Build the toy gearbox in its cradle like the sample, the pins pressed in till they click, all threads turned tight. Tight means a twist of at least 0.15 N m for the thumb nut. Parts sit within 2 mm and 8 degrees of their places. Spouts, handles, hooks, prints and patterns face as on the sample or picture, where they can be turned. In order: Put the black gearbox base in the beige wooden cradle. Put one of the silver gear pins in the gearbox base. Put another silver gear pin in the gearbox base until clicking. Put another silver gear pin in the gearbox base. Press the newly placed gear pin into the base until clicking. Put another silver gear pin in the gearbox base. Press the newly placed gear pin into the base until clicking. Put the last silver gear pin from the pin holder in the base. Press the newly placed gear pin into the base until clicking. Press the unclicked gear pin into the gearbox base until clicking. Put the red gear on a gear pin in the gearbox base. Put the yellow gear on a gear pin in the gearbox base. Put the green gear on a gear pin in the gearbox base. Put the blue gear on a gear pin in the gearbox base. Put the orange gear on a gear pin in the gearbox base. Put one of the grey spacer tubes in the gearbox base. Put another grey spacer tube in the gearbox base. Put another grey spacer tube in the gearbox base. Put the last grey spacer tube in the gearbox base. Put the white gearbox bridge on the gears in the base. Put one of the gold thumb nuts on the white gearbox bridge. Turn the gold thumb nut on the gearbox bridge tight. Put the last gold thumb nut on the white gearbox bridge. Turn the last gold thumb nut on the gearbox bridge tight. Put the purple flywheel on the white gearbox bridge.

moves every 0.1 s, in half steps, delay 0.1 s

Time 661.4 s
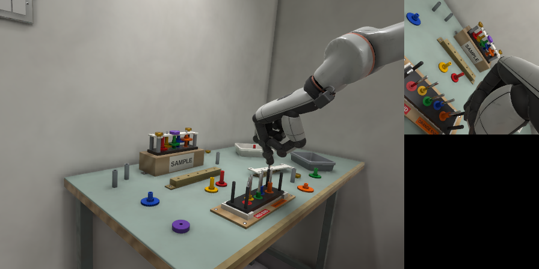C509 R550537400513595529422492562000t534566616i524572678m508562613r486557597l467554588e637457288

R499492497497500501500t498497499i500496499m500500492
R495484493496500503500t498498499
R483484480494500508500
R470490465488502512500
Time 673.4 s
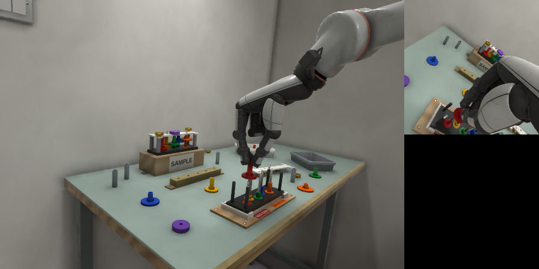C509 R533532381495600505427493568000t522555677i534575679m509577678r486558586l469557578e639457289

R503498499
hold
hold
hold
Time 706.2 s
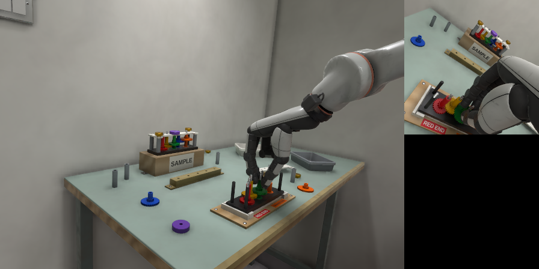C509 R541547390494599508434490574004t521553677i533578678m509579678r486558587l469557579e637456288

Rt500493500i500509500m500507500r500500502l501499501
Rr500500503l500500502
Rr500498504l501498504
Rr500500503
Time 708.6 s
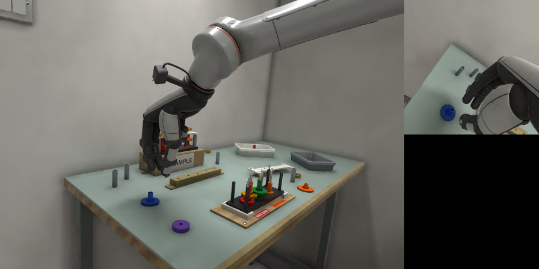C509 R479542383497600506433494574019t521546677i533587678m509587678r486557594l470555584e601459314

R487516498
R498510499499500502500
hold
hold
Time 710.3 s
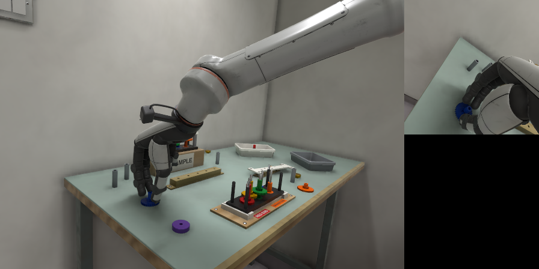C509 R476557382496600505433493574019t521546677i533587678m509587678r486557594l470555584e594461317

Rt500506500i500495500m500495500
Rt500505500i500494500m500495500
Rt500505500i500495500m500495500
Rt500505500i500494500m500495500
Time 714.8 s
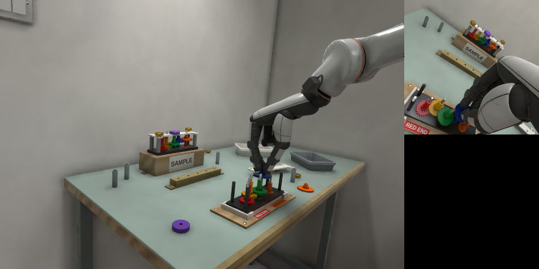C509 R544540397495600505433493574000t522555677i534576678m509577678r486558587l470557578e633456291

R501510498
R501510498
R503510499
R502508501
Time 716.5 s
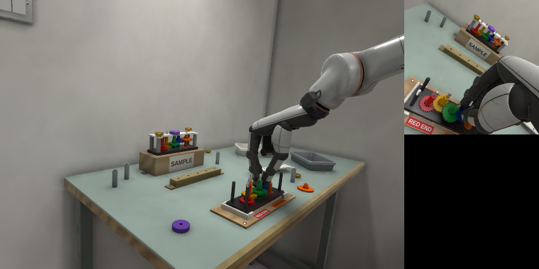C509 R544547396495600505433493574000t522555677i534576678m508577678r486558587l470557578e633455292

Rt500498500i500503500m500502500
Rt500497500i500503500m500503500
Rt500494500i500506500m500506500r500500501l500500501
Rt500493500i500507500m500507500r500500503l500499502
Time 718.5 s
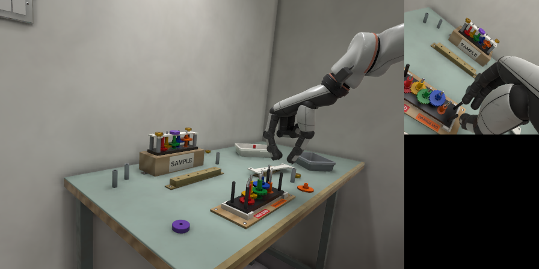C509 R561536406497600503424495565018t522547676i533586678m508587678r486557594l470555584e630455290

R587530549497480496500
R585530548499480497500
R578530545500482496500
R565530536500486496500
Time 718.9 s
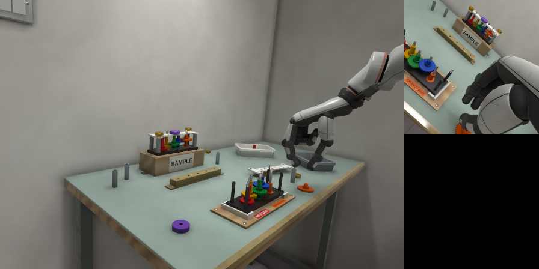C509 R580542417497600501415497553018t522547676i533586678m508587678r486557594l470555584e625455301

R548532526498490495500
R527530513499494497500
R511524505
R504514500501500498500
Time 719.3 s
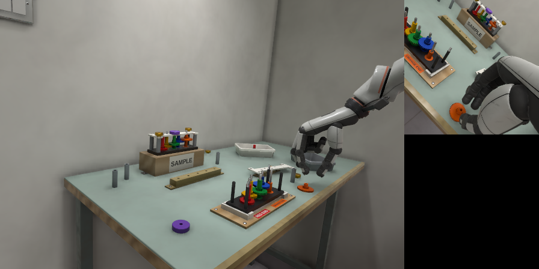C509 R589549422499600500412499547018t522547676i533586678m508587678r486557594l470555584e625455311

hold
hold
hold
hold
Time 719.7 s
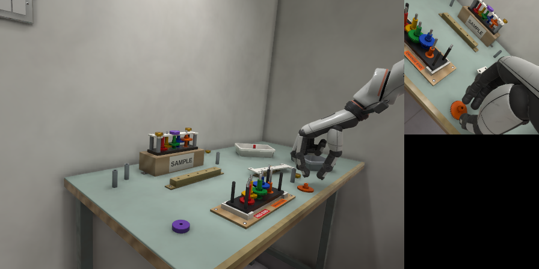C509 R589550422500600500412500547018t522547676i533586678m508587678r486557594l470555584e625455312

hold
R499500497
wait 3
R500500500
R497502501
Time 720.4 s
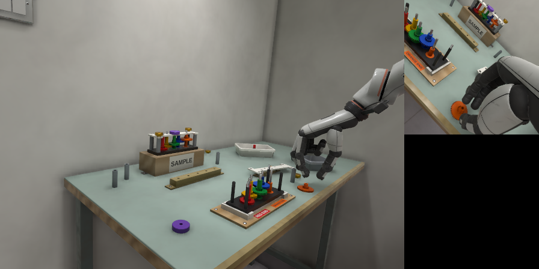C509 R589550422500600500412500547018t522547676i533586678m508587678r486557594l470555584e625455312

R496506500
R494508499
R494508499
R496506500
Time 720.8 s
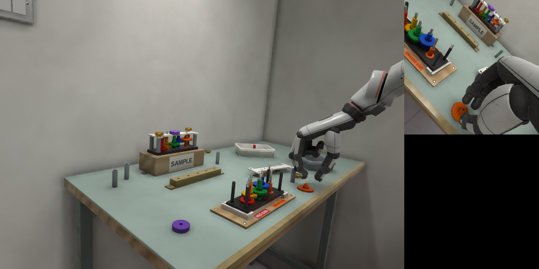C509 R587552422500600500412500547018t522547676i533586678m508587678r486557594l470555584e625455313

R496506500
R496508500
R498510499
R501510498
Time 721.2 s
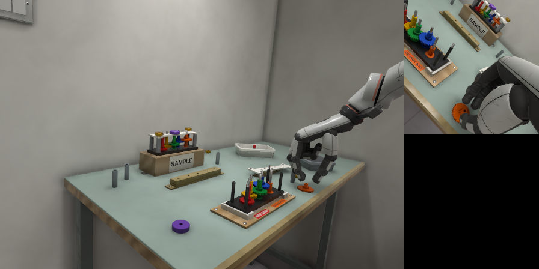C509 R586554422500600500412500547018t522547676i533586678m508587678r486557594l470555584e624455313

R501508498
R500508500
R500508500
R501508498
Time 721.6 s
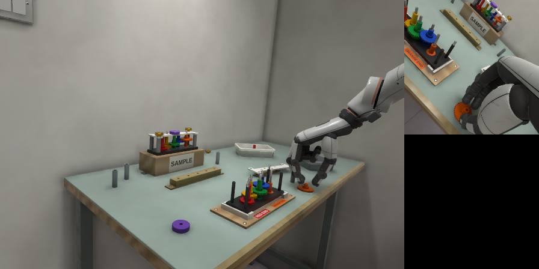C509 R586556422500600500412500547018t522547676i533586678m508587678r486557594l470555584e624455314

R501508498
R501510498
R501508498
hold
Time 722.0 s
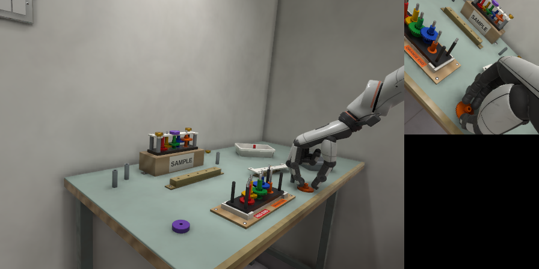C509 R586558422500600500412500547018t522547676i533586678m508587678r486557594l470555584e624455315

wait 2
Rt500504500i500495500m501494500
hold
Ri500494500m500494500
Rt499504501i500494500m500494500
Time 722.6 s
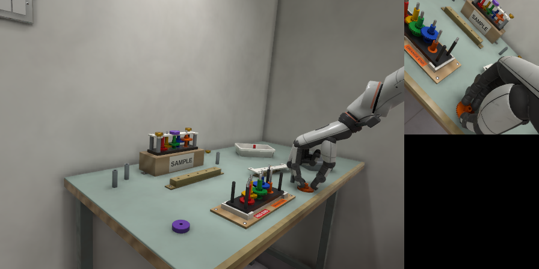C509 R586559422500600500412500547011t522550676i533582678m509582678r486557594l470555584e624455315

Ri500494500m500494500
Rt500505500i500494500m500494500
Rt500503499i500499499m500498499
Rt500506498i500499499m499498498r499501498l501501498
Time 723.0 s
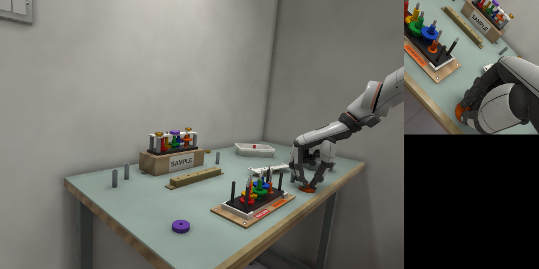C509 R586558422500600500412500547002t521552678i534575679m509576679r486557594l470555584e624455315

R501490498r500500496l501501497
R501474498r500500496l501501496
R494456495500502500500t500503499i499498499r500500496l500500496
R481440489500506500500
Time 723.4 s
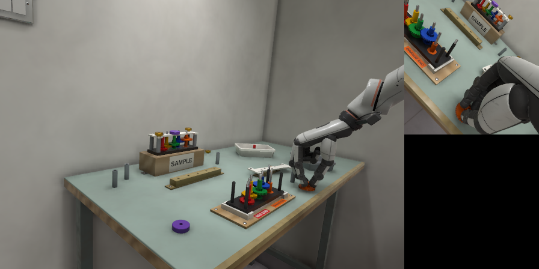C509 R586556422500600500412500547001t522554677i534576678m508576678r486557590l470556581e624455314

R464436478500510500500r500501497l500501498
R446444465500514500500
R432452453498520499500
R426456451500522500500
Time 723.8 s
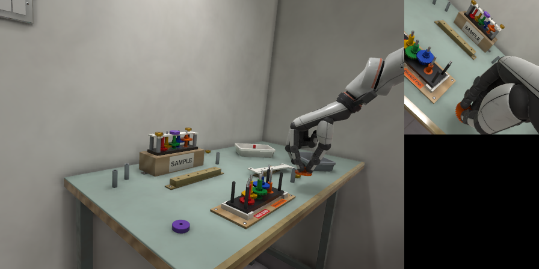C509 R578544418500600500415500553001t521554677i533575677m508576678r486558587l470557578e625455305

R425458452500522500500
R427460453499520502500
R434464457499518502500
R444470464499516502500
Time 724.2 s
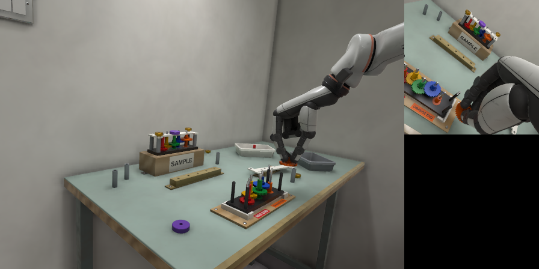C509 R562535407501600500425500566001t521554677i533575677m508576678r486558586l470557578e628455294

R458488473499514502500
R469510481499510502500
R482524487
R494526495
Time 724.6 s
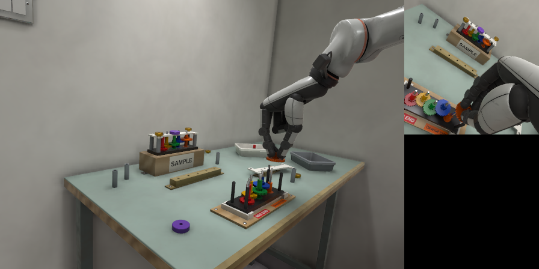C509 R552532400500600500433500574001t521554677i533575678m508576678r486558586l470557578e632455291

R501520498
R503510499
hold
hold
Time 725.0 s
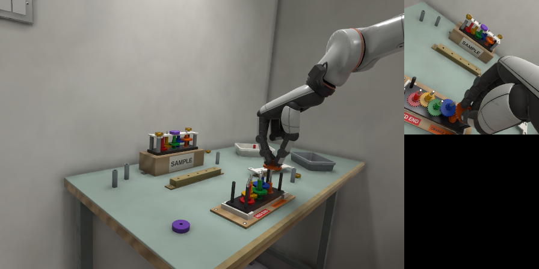C509 R551536400500600500433500574001t521554677i533575678m508576678r486558586l470557578e631455292

Rt499504499i500499500r499501499
R500498500500502500500
hold
R502502501
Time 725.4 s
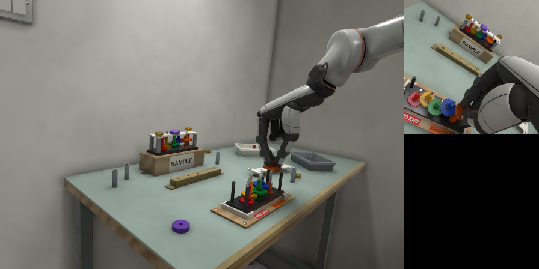C509 R551536400500600500433500574001t521554677i533575678m508576678r486558586l469557578e631455292

R501506503
R501508503
R501508503
R502508501
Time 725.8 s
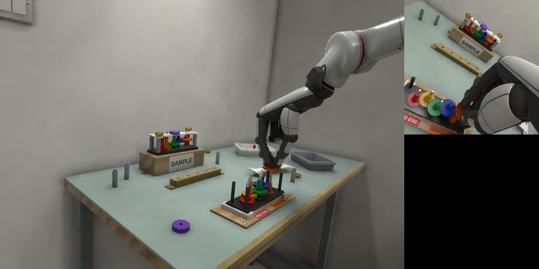C509 R551538400500600500433500575001t521554677i534575678m508576678r486558586l469557578e631455292

R502506501
R502508501
R502508501
R500510500
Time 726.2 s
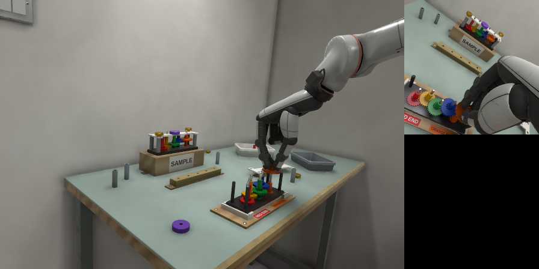C509 R551539400500600500433500575001t521554677i533575678m508576678r486558586l469557578e631455293

R501510498
R503510499
R502508501
R502510501
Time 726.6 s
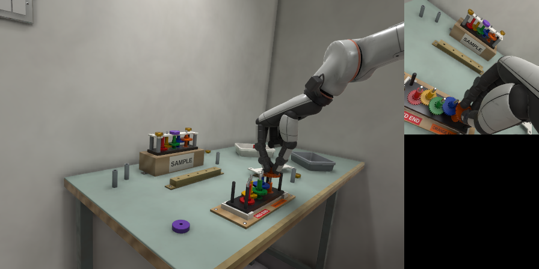C509 R551542400500600500433500575001t521554677i533575678m508576678r486558586l469557578e631455293

R500510500
R502498501
hold
hold
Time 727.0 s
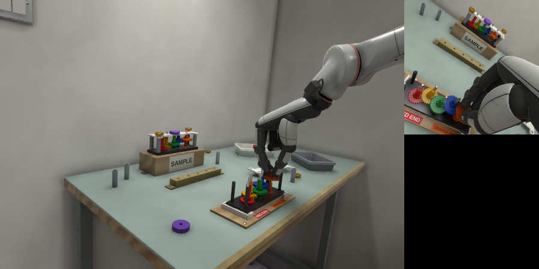C509 R551543400500600500433500575001t521554677i533575678m508576678r486558586l469557578e630455294

hold
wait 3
R501502498
R501506498
R501508498
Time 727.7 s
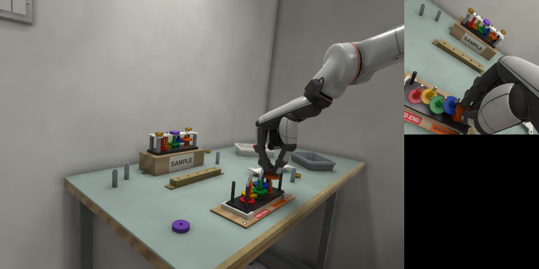C509 R551543400500600500433500575001t521554677i533575678m508576678r486558586l469557578e630455294

R502510501
R502510501
R503510499
R501510498
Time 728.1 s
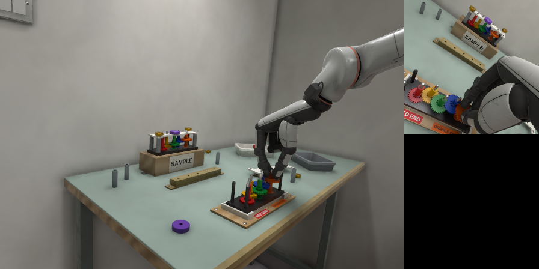C509 R551545400500600500433500575001t521554677i533575678m508576678r486558586l469557578e630455294

R501510498
hold
R502498501
hold
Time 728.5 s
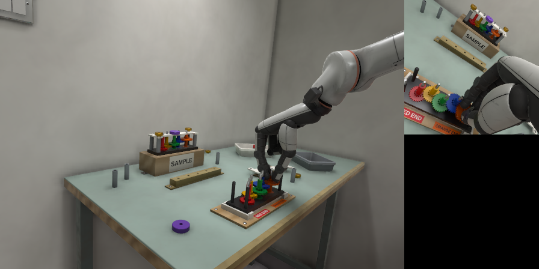C509 R551547400500600500433500575001t521554677i533575678m508576678r486558586l469557578e630455294

hold
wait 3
Rt499503499
Rt500501500m500499500
Rt500499500i500501500m500501500
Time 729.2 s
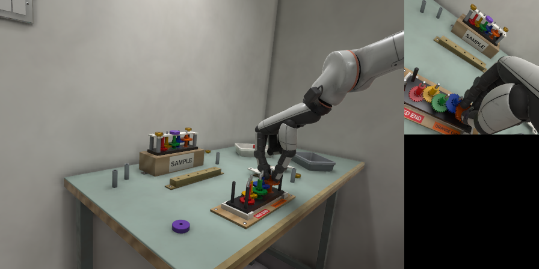C509 R551547400500600500433500575001t521554677i533575678m508576678r486558586l469557578e630455294

Rt500499500i500502500
Rt500498500i500503500m500502500
R501500498t500498500i500503500m500503500
Rt500495500i500506500m500506500r500500501l500500501
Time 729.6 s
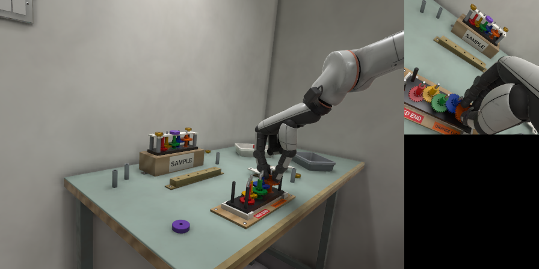C509 R551547400500600500433500575005t521551677i533577678m508578678r486558586l469557578e630455294

Rt500493500i500509500m500509500r500500503l500500502
Rt500495500
Rr500500503l500500502
Rt501500500r500500503l500500502
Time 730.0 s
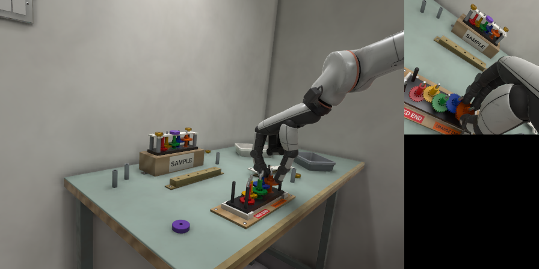C509 R551547400500600500433500575020t521545677i533586678m508587678r486558589l469557580e630455294

Rr500500503l500500502
R502496501r500500503l501500502
R502482501r500499502
R503464499r500499502l501499501
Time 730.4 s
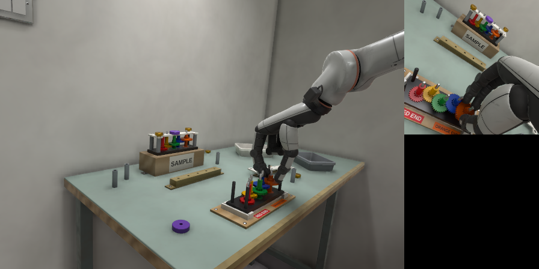C509 R551546400500600500433500575020t521545677i533587678m508587678r486558592l469557583e630455294

R503446499
R505438504l500499501
R515450519l501499501
R531470533502500501500
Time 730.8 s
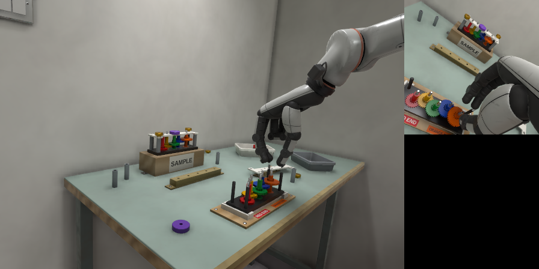C509 R551535401500600500433500575020t521545677i533587678m508587678r486557594l469556584e631455292

R548490552
R561504570502498501500
R569512578503498504500
R572512580
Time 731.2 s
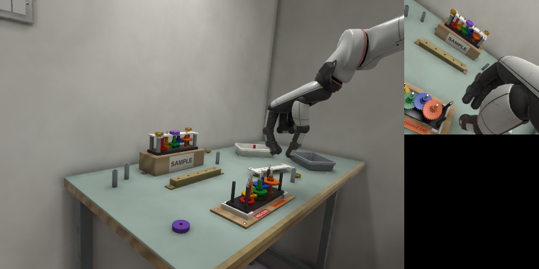C509 R562533414499600501433498574020t521545677i533587678m508587678r486557594l470556584e628455296

R570510579504502502500
R568510575
R558512564504500500500
R545512549
